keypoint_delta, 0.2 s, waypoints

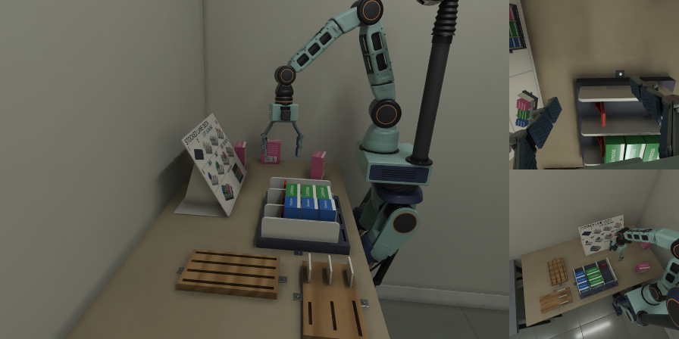R 109 417 1288, 0 100 -9, 99 1 13, 110. Base. Camera 570, 1 35 94, 100 -2 0

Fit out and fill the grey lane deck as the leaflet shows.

R473503551499503544497497467 B500500500
